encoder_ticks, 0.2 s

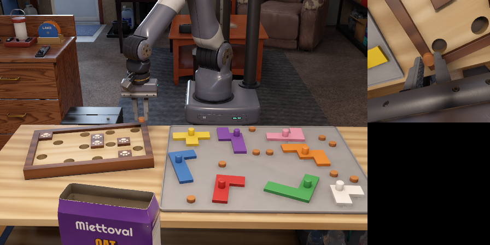R joints 35 29 94 0 57 -35, 400 -238 934, 0 0 -100, 0 -100 0, 20. Torso joints 480. Base. Camera 1685 -47 1548, -90 -4 -44, -4 100 -1
2448,2380,3119,2050,2697,1647,20,480,0,0,2048

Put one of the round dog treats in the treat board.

2468,2404,3094,2050,2698,1627,19,479,0,0,2048
